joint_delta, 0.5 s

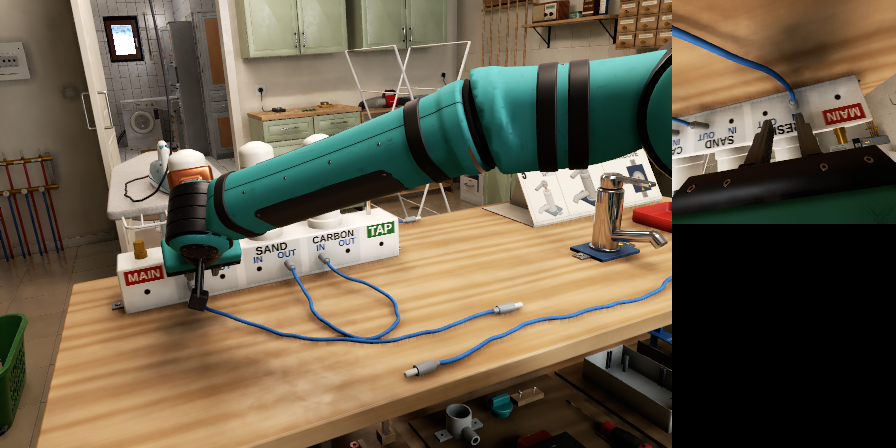R joints -60 18 90 -54 44 77, 619 705 76, 76 19 -62, -24 97 0, 30. Base. Camera -196 543 398, 95 -8 -30, -10 -99 -6

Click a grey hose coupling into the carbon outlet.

R497438549541724657500
